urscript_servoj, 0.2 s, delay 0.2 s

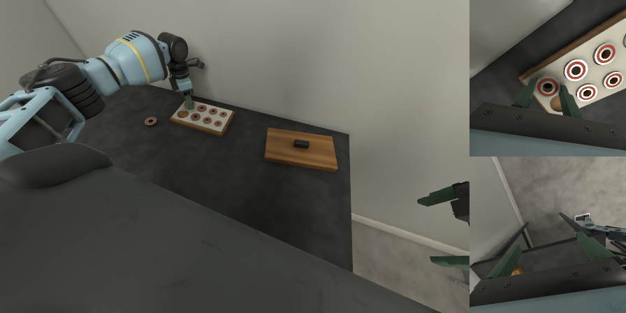R joints 147 71 -118 128 -84 84 -36, 395 -329 909, -2 0 -100, -100 0 2, 110. L joints 107 45 -80 59 82 -87 -29, 627 424 819, -1 0 -100, -67 -74 0, 46. Torso joints 369. Base. Head 23 57. Camera 192 27 1257, 50 21 -84, 39 -92 0
servoj([2.5704, 1.2413, -2.0561, 2.2283, -1.4574, 1.4680, -0.6263]) # right
rq_move(0) # right
servoj([1.8761, 0.7805, -1.3972, 1.0218, 1.4292, -1.5154, -0.5085]) # left
rq_move(147) # left
set_torso([0.369])
set_base([0.000, 0.000, 0.0000])
set_head([0.3998, 0.9988])

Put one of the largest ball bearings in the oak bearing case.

servoj([1.8697, 0.7797, -1.3964, 1.0203, 1.4271, -1.5087, -0.5091]) # left
rq_move(159) # left
